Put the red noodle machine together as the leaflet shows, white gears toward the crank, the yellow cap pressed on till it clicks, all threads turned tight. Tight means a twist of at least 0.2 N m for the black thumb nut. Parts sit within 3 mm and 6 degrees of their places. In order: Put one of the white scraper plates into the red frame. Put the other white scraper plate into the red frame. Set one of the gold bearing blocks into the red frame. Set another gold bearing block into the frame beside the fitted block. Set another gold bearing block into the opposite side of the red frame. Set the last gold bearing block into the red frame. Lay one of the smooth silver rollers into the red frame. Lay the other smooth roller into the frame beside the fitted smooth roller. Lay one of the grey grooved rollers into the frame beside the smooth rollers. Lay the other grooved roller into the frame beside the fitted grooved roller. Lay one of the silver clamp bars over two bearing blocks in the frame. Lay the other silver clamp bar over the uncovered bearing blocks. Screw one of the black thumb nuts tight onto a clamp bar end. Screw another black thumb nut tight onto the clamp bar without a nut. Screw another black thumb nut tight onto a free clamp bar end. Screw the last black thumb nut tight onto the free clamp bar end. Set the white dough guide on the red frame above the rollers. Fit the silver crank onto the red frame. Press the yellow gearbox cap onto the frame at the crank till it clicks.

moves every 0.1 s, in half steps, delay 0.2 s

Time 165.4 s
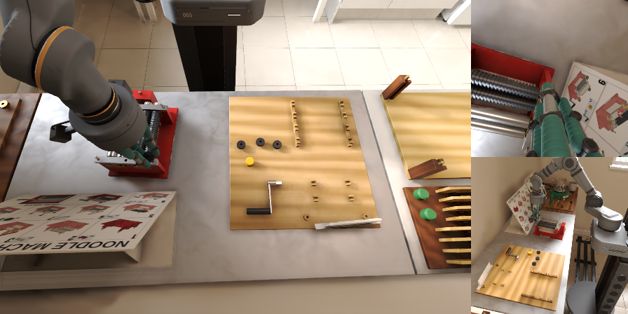C568 R449624301502600500586499449024e446518350

hold
R501502502499500503500
R501506502498500504500
R501514502
R501520502
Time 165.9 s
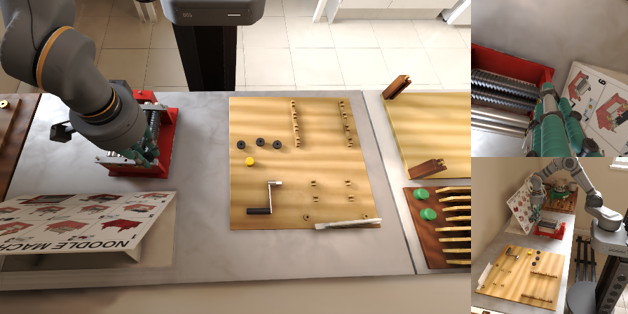C568 R449624301501600500586499449024e447518350

R500520500
R500516500
hold
hold
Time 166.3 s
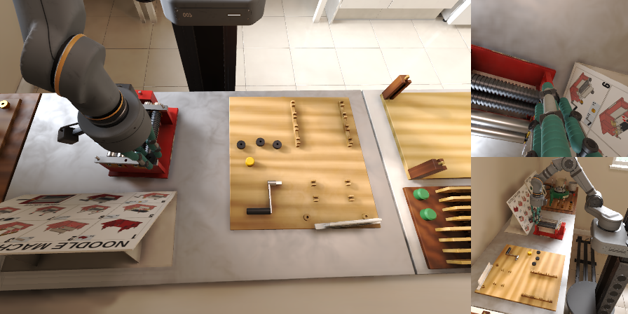C568 R449628301500600500586500449024e447519349

R499504498500546500500e497506502
R499504498500590500500
R499504498500606500500
R499504498500608500500
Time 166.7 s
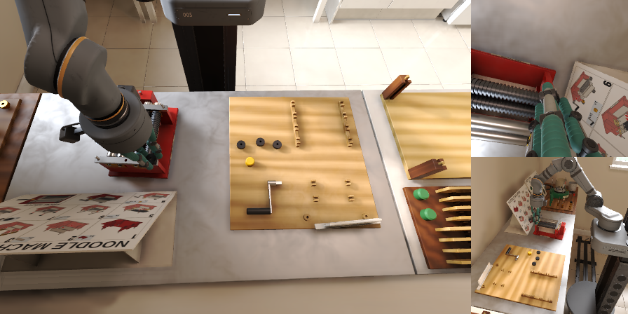C568 R450628301500600499584500445024e447520349

R499504498500608500500
R499504498499608498500
R499504498499608498500
R500504500500608500500
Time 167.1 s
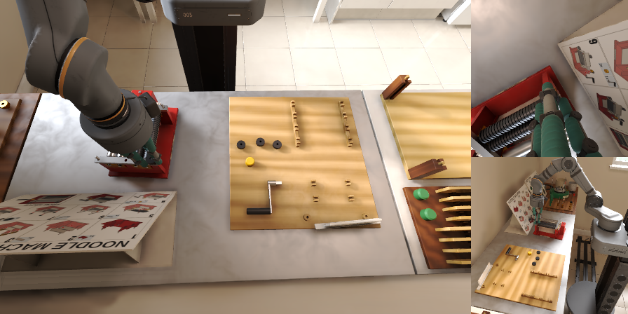C568 R450628301499600500510500401024e447520348

R499502498500608500500
R499502498500606500500
R499502498499608498500
R500502500499608498500
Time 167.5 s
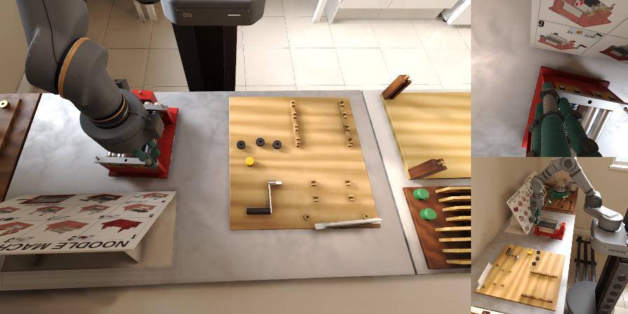C568 R450628301499600500435499424024e448519348

R500502500500606500500
R500502500500606500500e499502498
R500502500499606498500
R500502500499606498500
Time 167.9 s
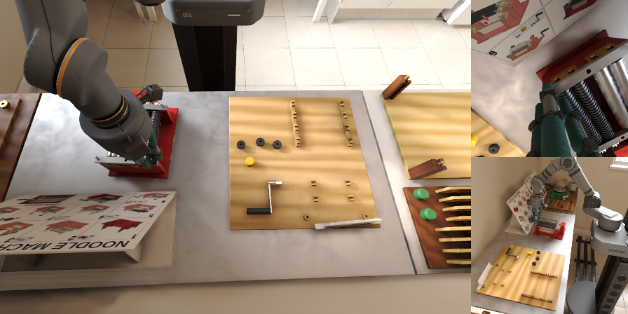C568 R450628301500600500400500495024e449518347

R500502500500608500500
R500502500500608500500
R500502500499606498500
R500502500499606498500
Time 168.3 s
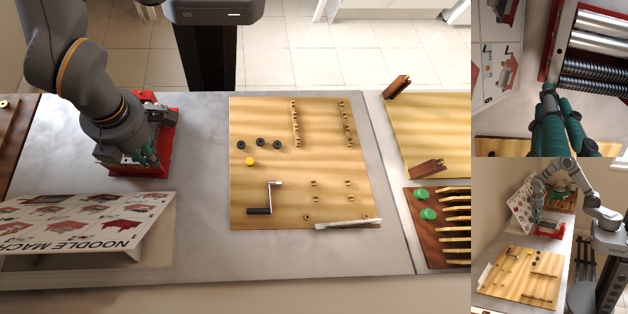C568 R450628301500600499428500569024e449517347

R500502500500606500500
R499502498500606500500
R499502498500606500500
R500502500500606500500
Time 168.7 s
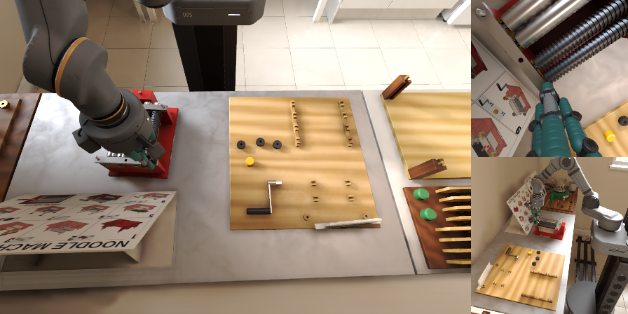C568 R450628301500600499500501600024e451517346

R500502500499606498500
R499502498499606498500
R499500498500606500500
R499500498500600500500
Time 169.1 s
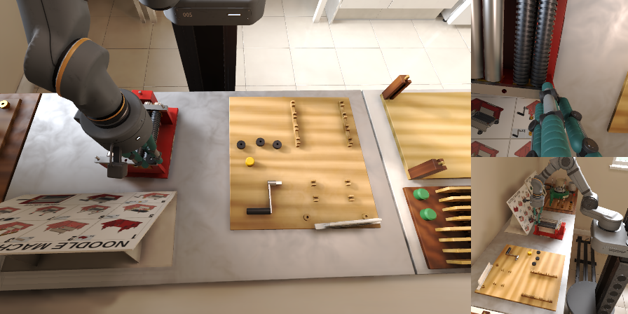C568 R450628301500600499572501569024e452516346

R500500500500562500500e498502501
R500500500500522500500
hold
hold
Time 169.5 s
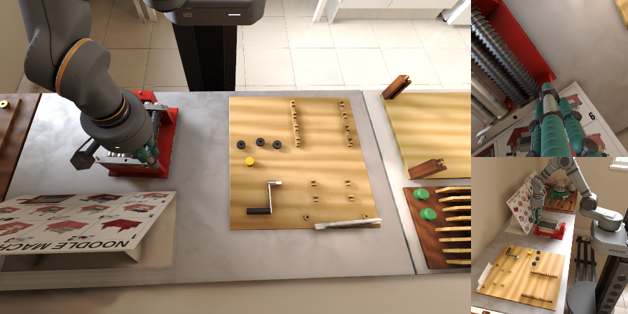C568 R450628301499600499600501509024e453515345

R499500498500500500510
R499500498500492500509
R500500500500456500500
R500500500500416500500
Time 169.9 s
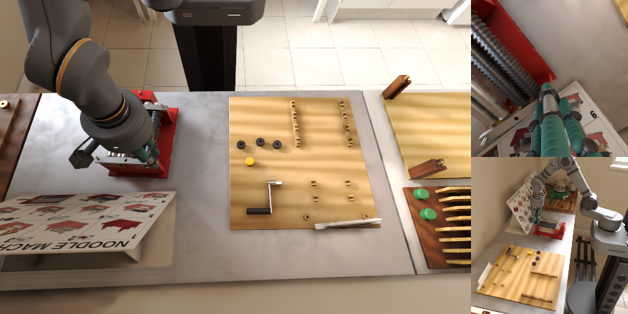C568 R450628301500600499600500508024e453516345

R500500500500396500500
R500500500500392500500
R500502500500394500500
R500500500500394500500
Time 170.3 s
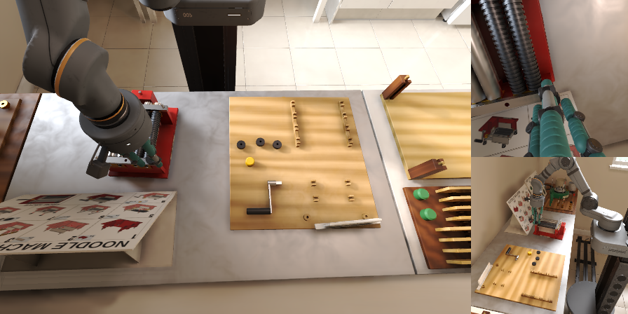C568 R449628301500600499582501557033e452516346

R500500500500394500500
R500500500500394500500
R500500500500394500500
R500500500500394500500
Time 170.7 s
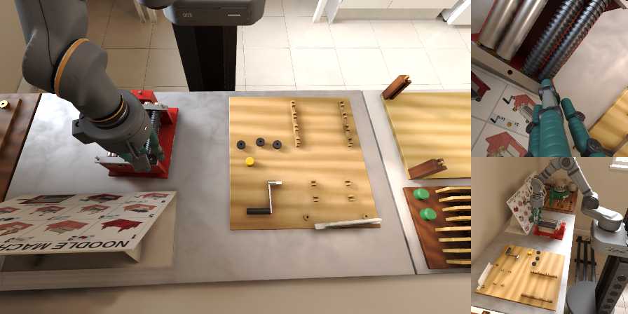C568 R449628301500600499515501599033e451517346

R500500500500394500500
R500500500500394500500
R500500500500394500500
R500500500501394502500
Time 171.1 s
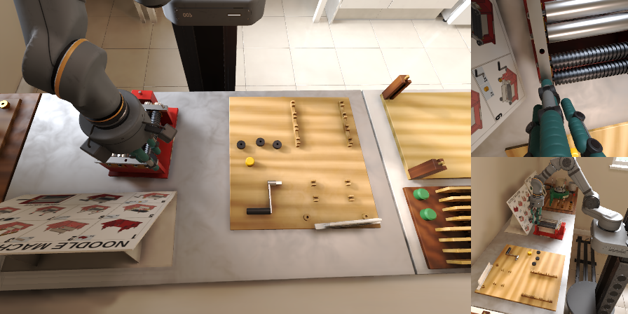C568 R449628301500600499439501579033e450517347

R500500500501394502500
R500500500500394500500
R500500500500394500500
R500500500500394500500
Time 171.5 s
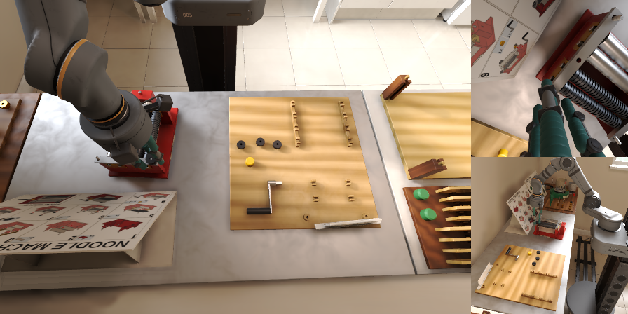C568 R450628301500600500401500511033e449518347

R500500500500394500500
R500500500500394500500
R500500500500394500500e493508504
R500502500501394502500
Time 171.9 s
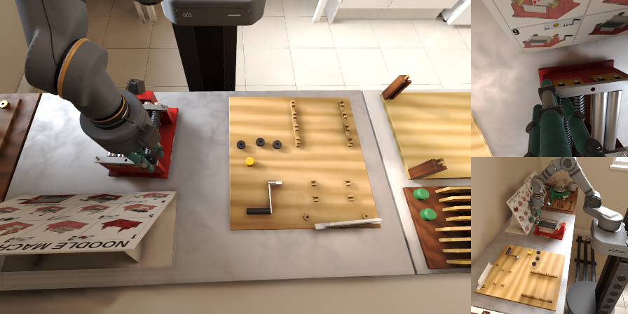C568 R450628301500600499424499435033e448518348

R498500501501394502500
R500500500500394500500
R500500500500394500500
R500500500500394500500
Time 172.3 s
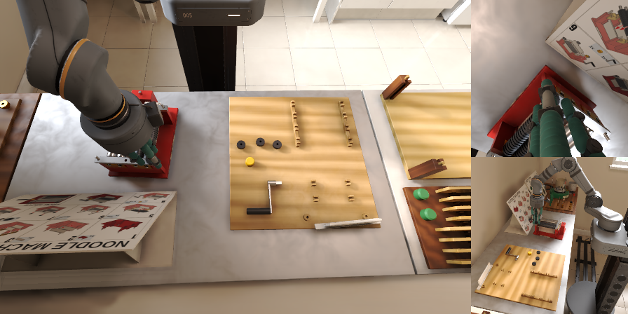C568 R449628301499600500494500400033e447520348

R500500500500394500500
R500500500500402500487
R500500500501440502500
R500500500501480502500
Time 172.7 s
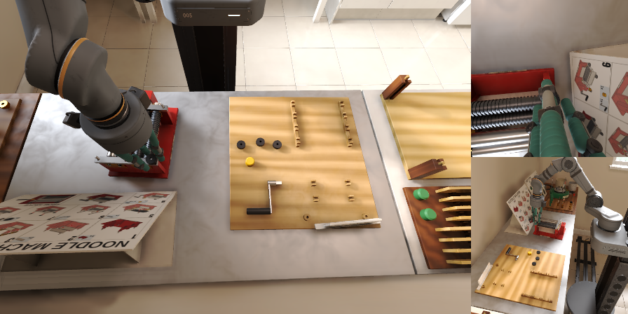C568 R449628301500600499568499427033e447520349

R502500499500498500500
R499500498499510498500
R499500498500546500500
R499500498500586500494
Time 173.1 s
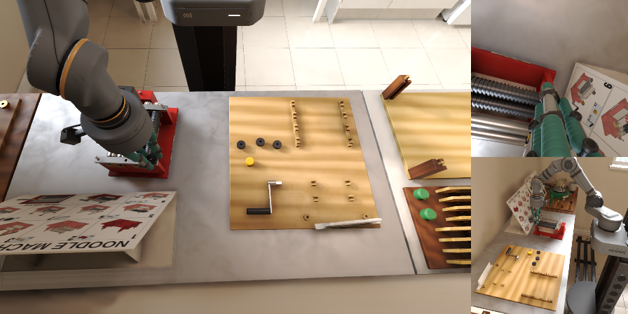C568 R450628301499600500585500448025e447520349

R500500500500606500500
R500500500500608500500
R500500500500608500500e498500501
R500500500500608500500
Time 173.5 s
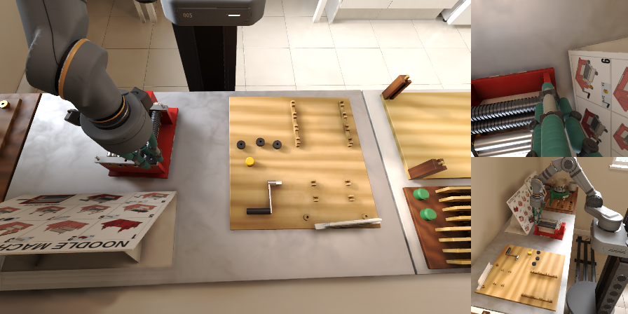C568 R450628301500600500545500411024e447520348

R500500500499608498500
R500500500499608498500
R500500500500608500500
R500500500500608500500
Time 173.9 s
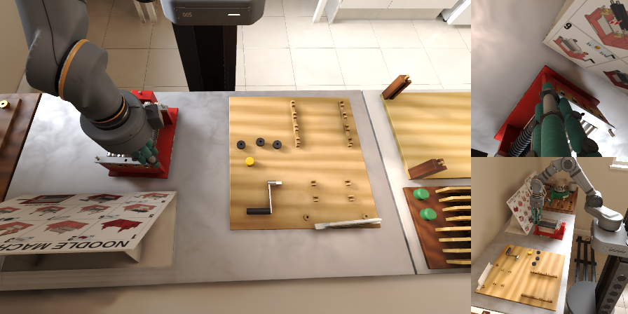C568 R450628301500600500466500406024e447519348

R500500500500608500500
R500500500500608500500
R500500500500606500500
R500500500499608498500
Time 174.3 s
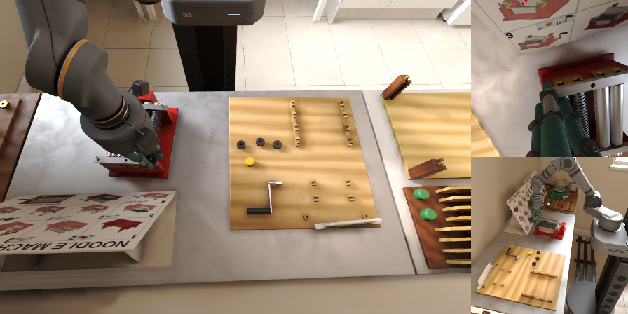C568 R450628301500600500408500461024e448519347

R500498500499608498500
R500498500500608500500
R500498500500608500500e501500502
R500498500500608500500
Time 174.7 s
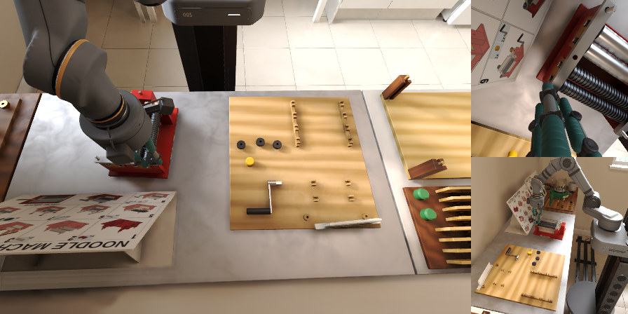C568 R450629301501600500409501540024e449518347

R500498500500608500500
R500498500500608500500
R500498500500608500500
R500498500500608500500
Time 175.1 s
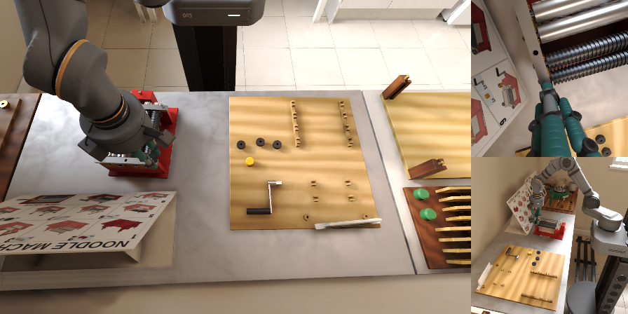C568 R450629301500600500467500594024e450517346

R500498500500608500500
R500498500500608500500
R500498500500608500500
R500498500500606500500
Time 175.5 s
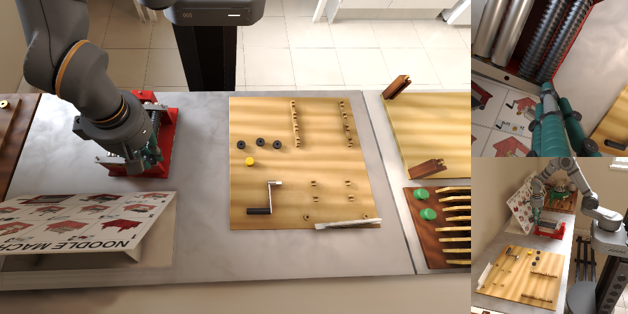C568 R450629301500600500547500588024e451517346

R500498500500608500500
R500498500500602500500e501498502
R500498500500562500500
R500498500500522500500
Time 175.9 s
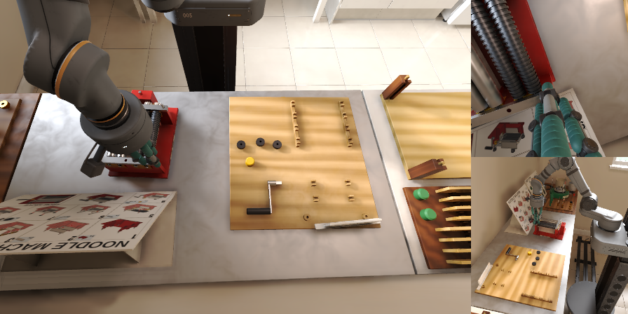C568 R450629301500600500597500526024e453516345

hold
hold
hold
hold
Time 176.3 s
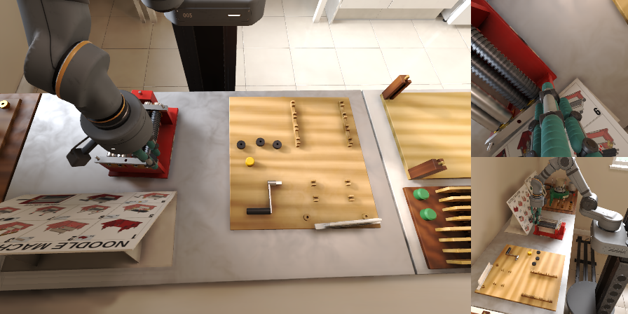C568 R450629301500600500600500498024e453516345

R500496500
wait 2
R500496500498500501510
R500496500498492501509
R500496500500454500500
R498500501502414499500
R497502499500396500500
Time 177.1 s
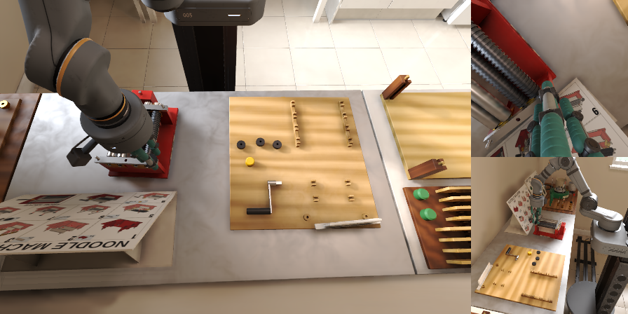C568 R450628301499600499600501505032e453516345

R500500500500394500500
R501500502500392500500
R501500502500392500500
R500500500500392500500
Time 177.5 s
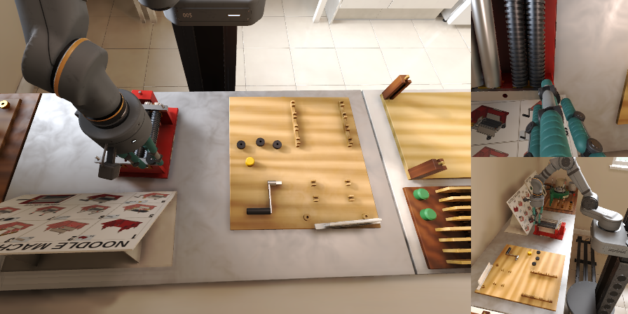C568 R449628301500600499567501574033e452516346

R500500500500394500500
R500500500500394500500
R500500500500392500500
R498500501501392502500
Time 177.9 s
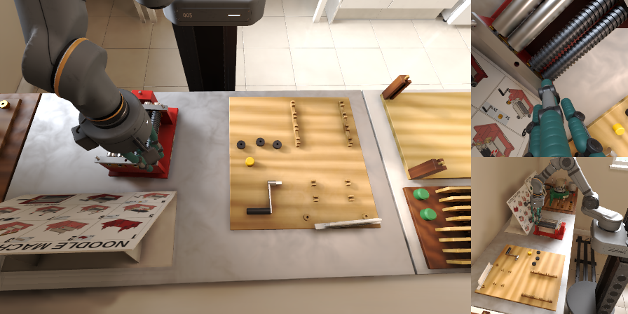C568 R449628301500600499492501600033e450517346

R500500500500392500500
R500500500500392500500
R500500500500394500500
R500500500500392500500
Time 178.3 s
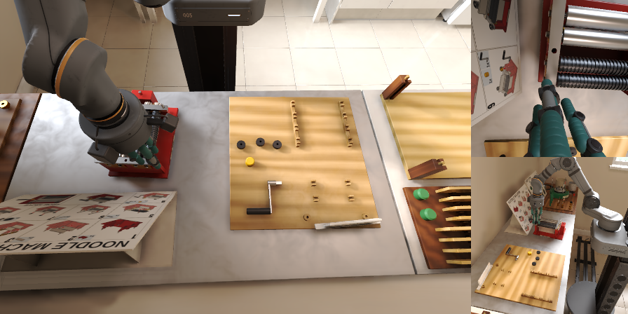C568 R449628301500600499422501562033e450517347

R500500500500392500500
R500500500501392502500
R500500500501392502500
R500500500500392500500
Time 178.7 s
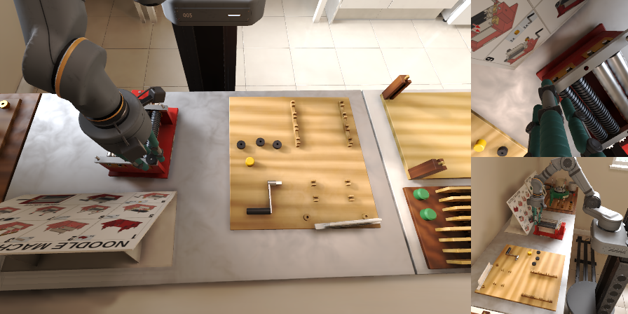C568 R449628301500600499401500485033e449518347

R500500500500394500500
R500500500500394500500e491508505
R500500500501392502500
R498500501501392502500
